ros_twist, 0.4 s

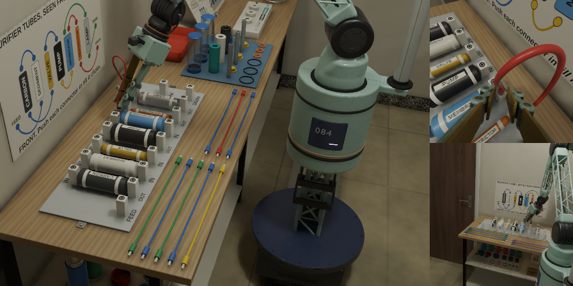R 325 -691 98, 39 -35 -85, -66 -75 1, 28. Base. Camera 1765 -29 1075, -79 -18 -59, -26 96 5

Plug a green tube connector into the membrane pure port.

twist: {linear: {x: -0.012, y: 0.018, z: 0.017}, angular: {x: 0.00, y: -0.01, z: -0.02}}
gripper: {position: 0.024}
cmd_vel: {linear: {x: 0.000, y: 0.000}, angular: {z: 0.000}}
